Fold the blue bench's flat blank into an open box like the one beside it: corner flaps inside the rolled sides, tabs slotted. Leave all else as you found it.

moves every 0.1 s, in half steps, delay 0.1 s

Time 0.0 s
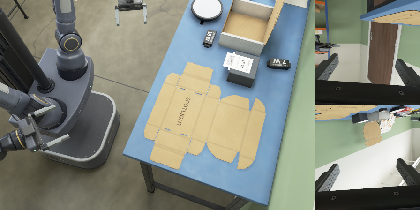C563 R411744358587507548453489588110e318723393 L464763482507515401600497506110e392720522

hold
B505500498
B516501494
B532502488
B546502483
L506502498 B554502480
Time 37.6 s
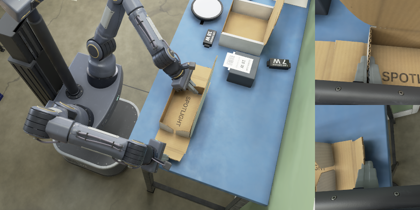C563 R502790340545586523468540414001e401724348 L534796414561576477465500406002e459722488

R515462535534500484538
R519466537528502483500
R523474538518506484500
R526482541510510484500
R530488549502510485500
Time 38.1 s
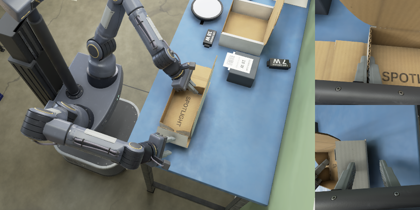C563 R506783350557572540473563427046e399725346 L535796414561576478466500406002e459722488

R532492552495512486500
R534498550491512487500
R529506541486512491500
R525510531475512496500
R520508522465510499500
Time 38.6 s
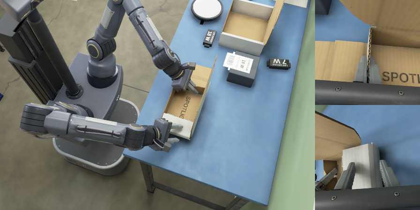C563 R514782361568567530473561426046e398723350 L535796414561576478466500406002e459722488

R517512517463508501500
R513520512467506502500
R508528509468502509500
R504528507465500515500
R502532506468498518500
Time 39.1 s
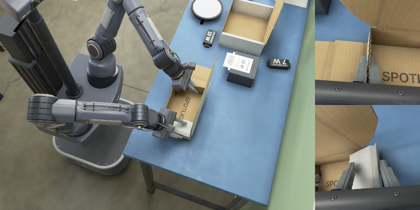C563 R517786365567574505468535412047e403720357 L535796414561576478466500406002e459722488

R501538501472498520497
R498536491473500521500
R495526486471500518500
R491516478471500515500
R489506475472500511500
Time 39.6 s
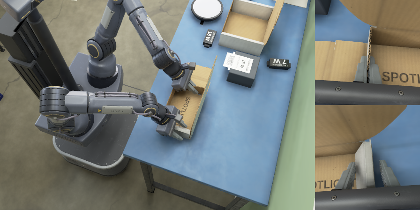C563 R517793365554582485466505406044e411720363 L534796414561576477465500406002e459722488

R490496474475500508500
R490492477480500504500
R493492480484500500500
R494492484490500495500
R495496486490500485500
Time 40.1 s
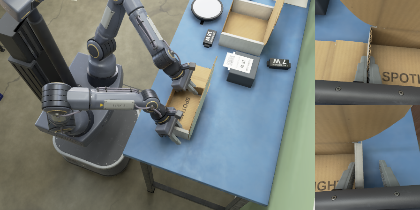C563 R515793360551581470466487407044e412720367 L534796413561576477464500407002e459722488

R495502491490498477500
R496512496493498483500
R497520497496500493500
R497530497
R496532498
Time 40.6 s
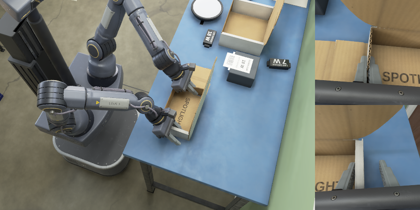C563 R515794359561572468466487407044e409718368 L534796413561576477464500407002e460722487

R496530498499502501503
hold
hold
hold
R499522496
